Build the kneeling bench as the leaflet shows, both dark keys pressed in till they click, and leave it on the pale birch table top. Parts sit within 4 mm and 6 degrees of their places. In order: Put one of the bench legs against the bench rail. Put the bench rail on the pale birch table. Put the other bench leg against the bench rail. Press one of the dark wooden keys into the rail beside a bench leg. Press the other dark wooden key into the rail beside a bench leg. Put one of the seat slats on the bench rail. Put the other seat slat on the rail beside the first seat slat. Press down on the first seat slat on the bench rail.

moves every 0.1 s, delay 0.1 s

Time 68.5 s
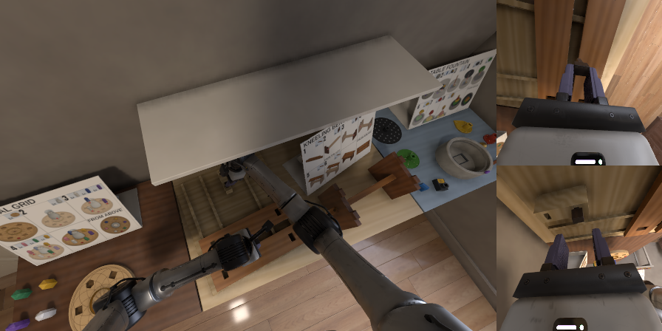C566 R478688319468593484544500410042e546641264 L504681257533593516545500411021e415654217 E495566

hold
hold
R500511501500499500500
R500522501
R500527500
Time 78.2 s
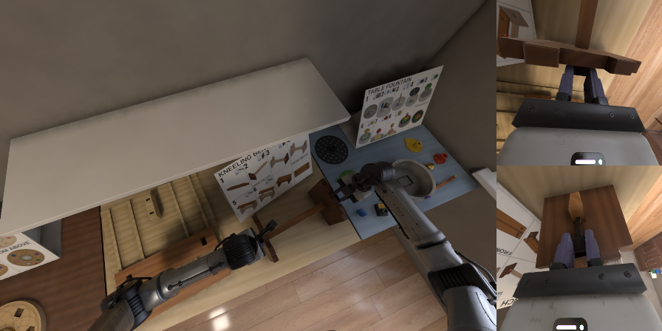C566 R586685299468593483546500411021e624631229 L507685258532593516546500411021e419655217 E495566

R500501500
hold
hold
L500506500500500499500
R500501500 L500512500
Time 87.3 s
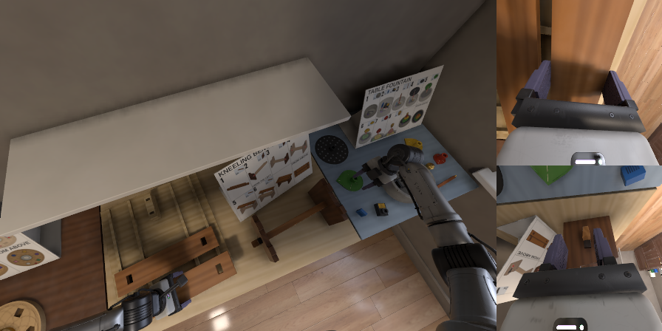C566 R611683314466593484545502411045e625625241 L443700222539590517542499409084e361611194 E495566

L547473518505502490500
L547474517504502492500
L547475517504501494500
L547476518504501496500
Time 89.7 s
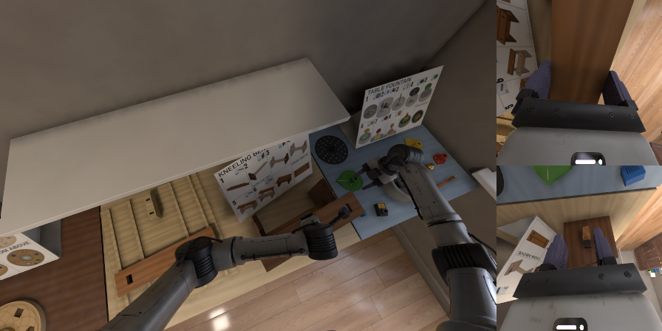C566 R611683314466593484545502411045e625625241 L555673268524593527545514412084e464645244 E495566

hold
hold
hold
hold
L500499500500500501500
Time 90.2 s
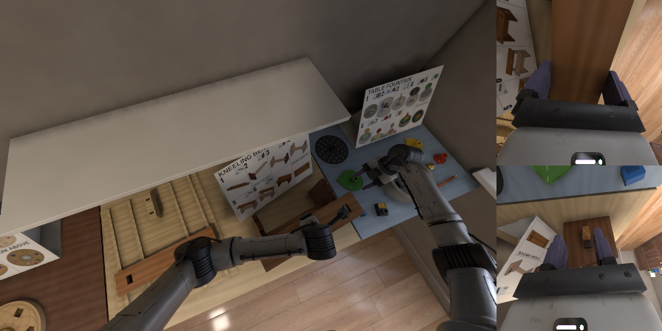C566 R611683314466593484545502411045e625625241 L554673268524593527545513412084e464646244 E495566

hold
hold
hold
L500500500
L500502501
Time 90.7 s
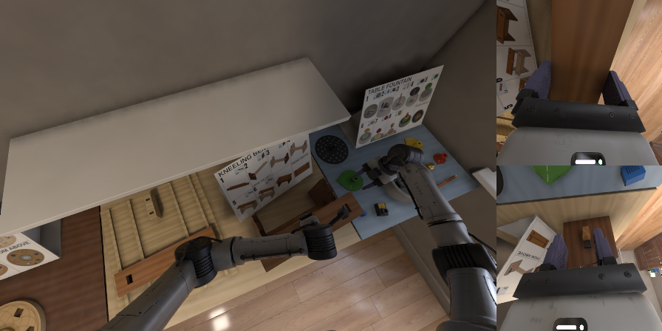C566 R611683314466593484545502411045e625625241 L554673268524593527545514412084e464645244 E495566

L500504501
L500504501
L500504501
L500504501
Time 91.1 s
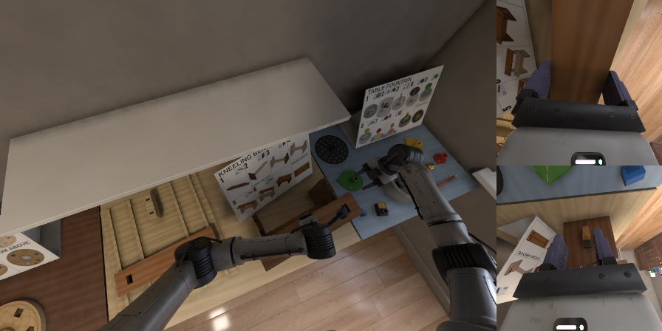C566 R611683314466593484545502411045e625625241 L554675269524593527545514412084e464646244 E495566

L499505501
L500504501
L500504501
L500504501
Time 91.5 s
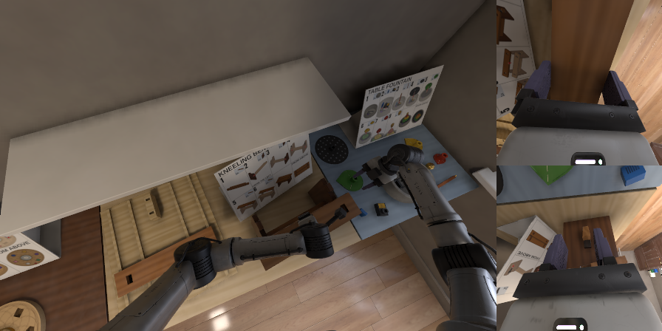C566 R611683314466593484545502411045e625625241 L554677269524593527545514412084e464646244 E495566

L499504501
L500503501
hold
hold
L500499500
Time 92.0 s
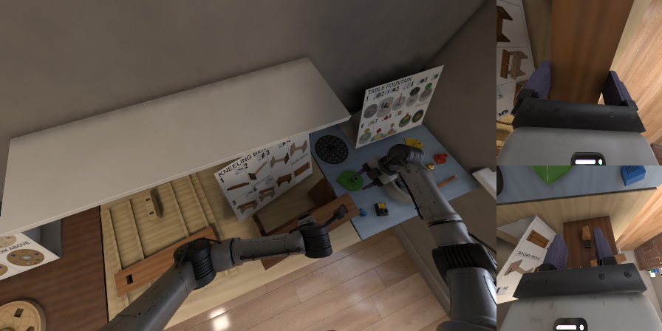C566 R611683314466593484545502411045e625625241 L554678269524593527545514412084e463646243 E495566

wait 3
L501500500500500500510
hold
hold
L500500500
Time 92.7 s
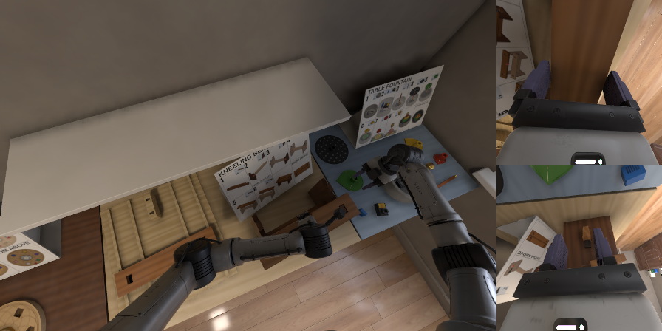C566 R611683314466593484545502411045e625625241 L554678269524593527545514412092e463646243 E495566

L499499500
L499491500
L498481500
L485478497
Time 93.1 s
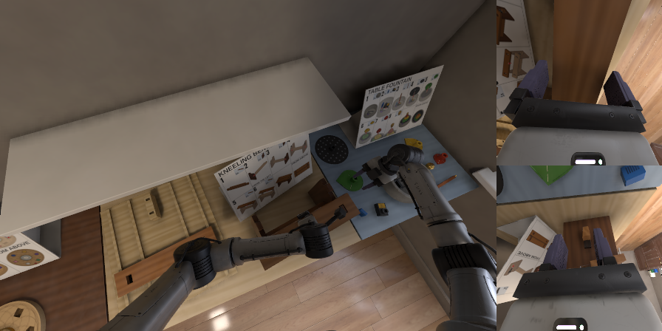C566 R611683314466593484545502411045e625625241 L554676269524593527545514412094e463646244 E495566

L469482492498500501500
L456490489497500502500
L451495488497500501500
L449499487497500502500
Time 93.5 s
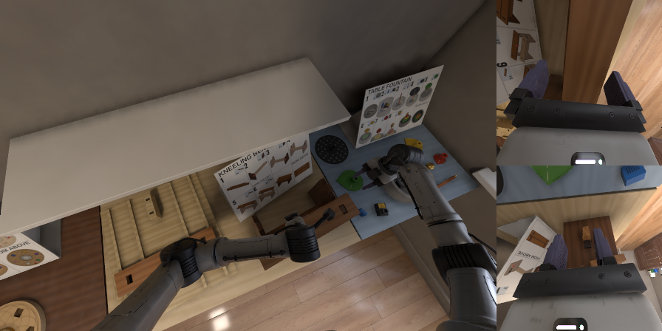C566 R611683314466593484545502411045e625625241 L540669266523594525545512411094e454648244 E495566

L448501487496501503500
L448503488496501502500e452501492
L448505489497500503500e450498491
L447507489497500504500
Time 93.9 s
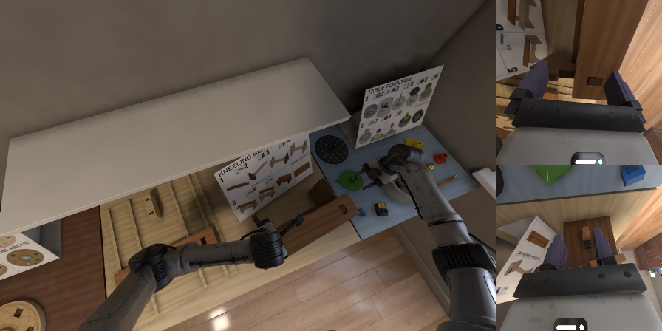C566 R611683314466593484545502411045e625625240 L517669261521596520544509411094e433650240 E495566

L448509489496500504500
L448512490496499504500
L449513491496499504500
L449515492496499505500
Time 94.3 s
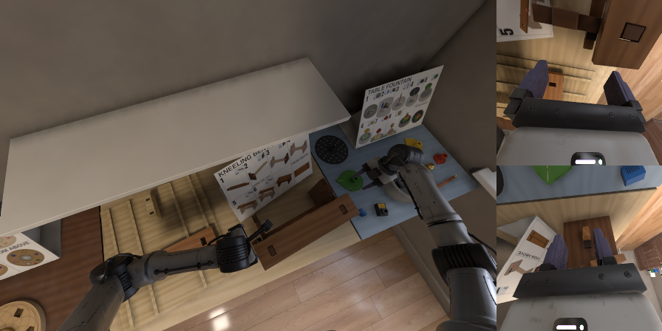C566 R611683314466593484545502411045e625625241 L494673256515598515544507411094e412647234 E495566

L450517492496499505500
L451518492497500504500
L451518492497500504500
L451518492497499504500
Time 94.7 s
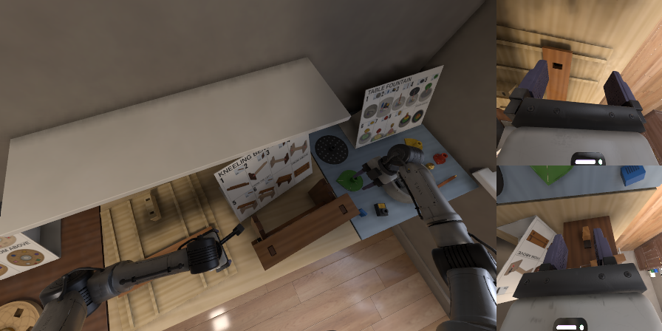C566 R611683314466593484545502411045e625625241 L472681253509599510544505410094e392640226 E495566

L451518491497499503500
L451518491497500503500
L451517491497500503500
L451517491497500502500e471469485
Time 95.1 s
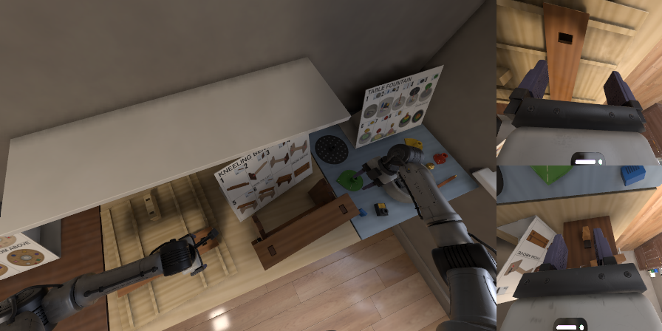C566 R611683314466593484545502411045e625625241 L450689249504600505545503411094e376629217 E495566

L452517490498500502500
L453516491498500502500
L456515491498500501500
L464512494499500501500
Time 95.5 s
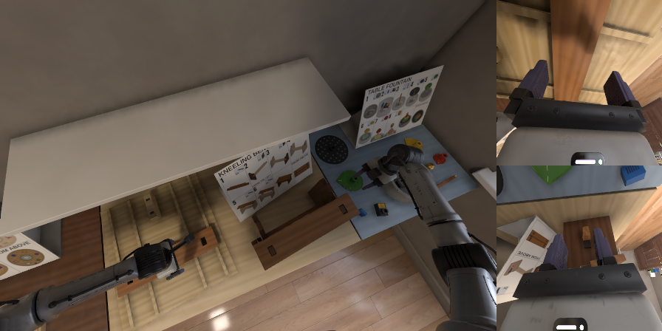C566 R611683314466593484545502411045e625625241 L429696245501600502545501411094e365616210 E495566

L474509495499500501500
L487505497
L496501499
hold
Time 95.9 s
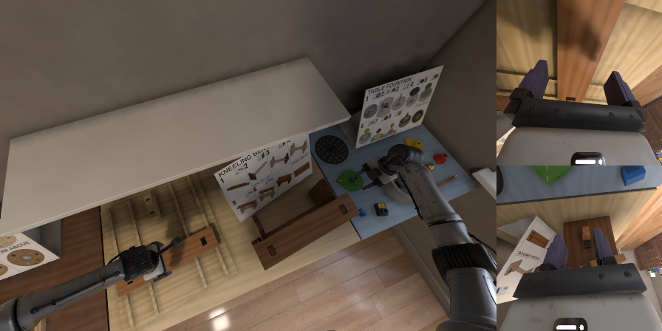C566 R611683314466593484545502411045e625625241 L420699243500600501545500411094e361610206 E495566

hold
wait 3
L500509501499500500500
L500519501
L501524500
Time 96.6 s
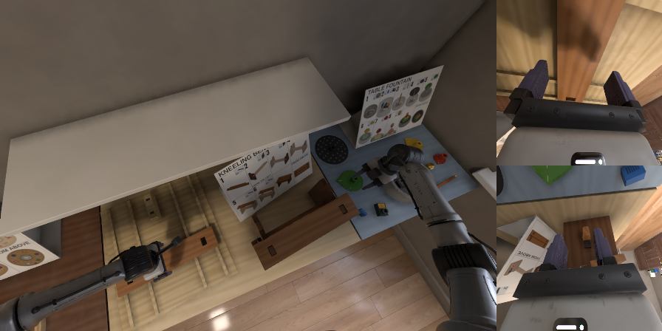C566 R611683314466593484545502411045e625625241 L420701243500600500545500411094e361611207 E495566

L500524500
L499520500
L500514500
L500507499
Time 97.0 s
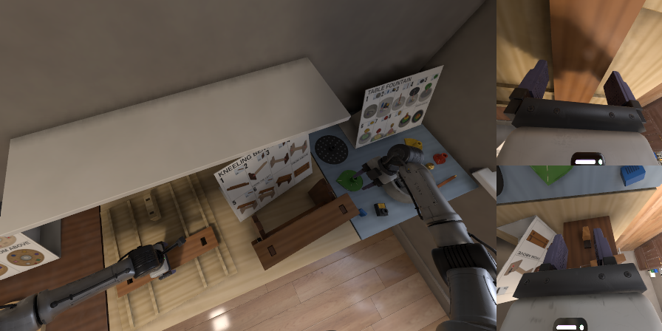C566 R611683314466593484545502411045e625625241 L420711243500600500545500411094e365617207 E495566

hold
hold
hold
L500500501500500500460
L500500501500500500460
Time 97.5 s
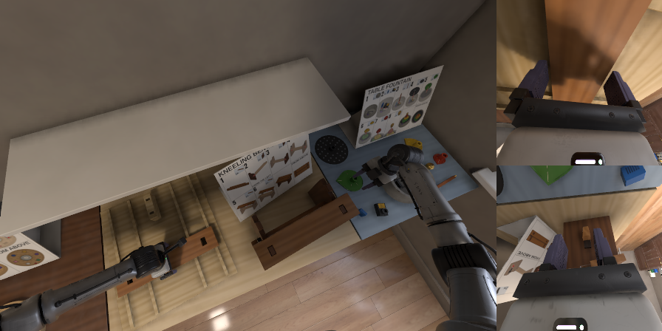C566 R611683314466593484545502411045e625625241 L420712243500600500545500411094e365617207 E495566

L500500500500500500460
hold
hold
L500500500500500500460
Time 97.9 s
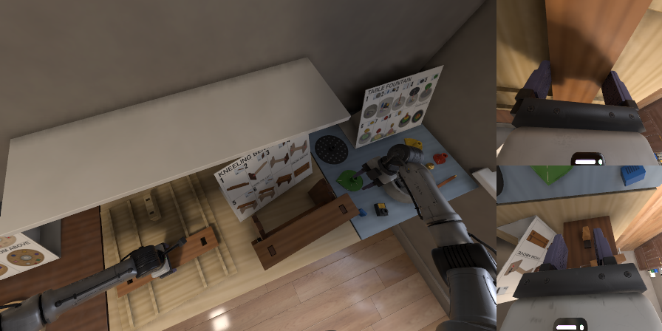C566 R611683314466593484545502411045e625625241 L420712243500600500545500411084e365618207 E495566

L500500500500500500490
L500500500500500500490
L500496500500500500490
L500488500
L500482501
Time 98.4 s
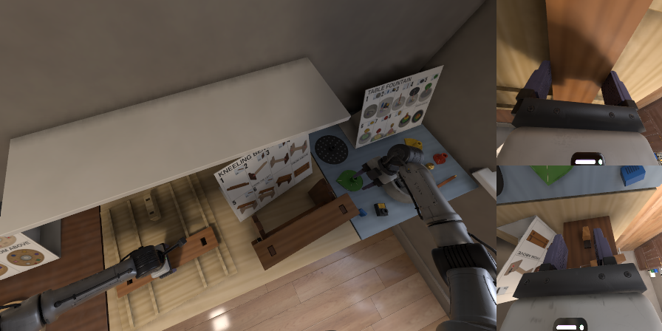C566 R611683314466593484545502411045e625625241 L420711243500600500545500411084e365617207 E495566

L499481501
L500486500
L500493500
hold
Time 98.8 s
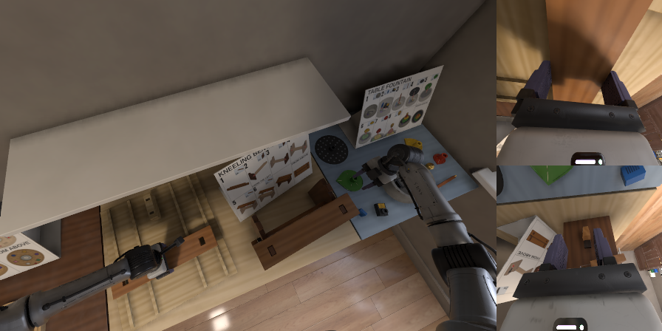C566 R611683314466593484545502411045e625625241 L420705243500600500545500411084e363614207 E495566

hold
hold
R500498500 L500498500
R500493500e500494499 L500492500e499492502
R500486500e500486499 L500485500e499484502
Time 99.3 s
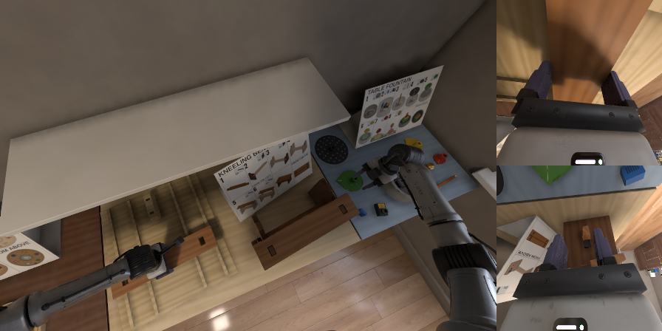C566 R611683314466593484545502411045e625625241 L420705243500600500545500411084e362613207 E495566

R499480501e501480499 L500478501e499479501
R500475500e502478499 L500474501e498477500
R500476500e501479499 L500475500e499477500
R500479500e500479499 L500478500e499479500
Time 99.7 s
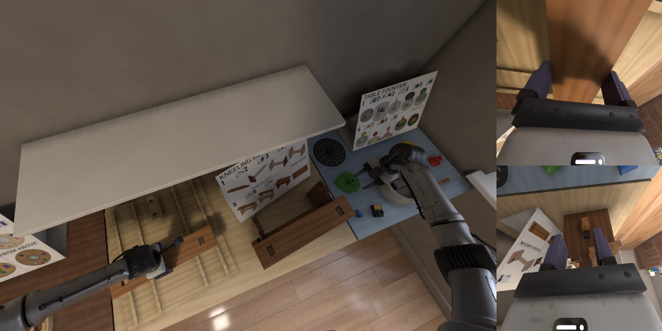C566 R611681314466593485545502411045e626626240 L420703243500600500545500411084e362613207 E495566

R499481500e500480500 L499479500e500480500
R500480500e500480500 L500479500e500480500
R500481500e499481500 L500480500e500480500
R500481500e499481500 L500481500e500480500
